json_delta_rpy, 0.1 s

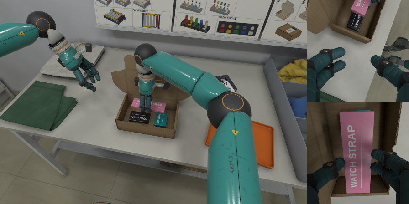R 579 -1 922, 0 -1 -100, -100 -2 0, 40, tips 0 -29 145, 12 28 146, -12 27 146. L 549 200 1029, 1 -43 -90, -94 -32 14, 40, tips 0 29 146, 12 -28 147, -12 -28 147. Base. Camera 124 -123 1477, 64 14 -76, 21 -98 -1

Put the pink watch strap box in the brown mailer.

{"right": {"position": {"x": 0.4, "y": -0.2, "z": -8.5}, "rotation": {"roll": 0.0, "pitch": 0.0, "yaw": 0.2}, "grip": 0.20}}
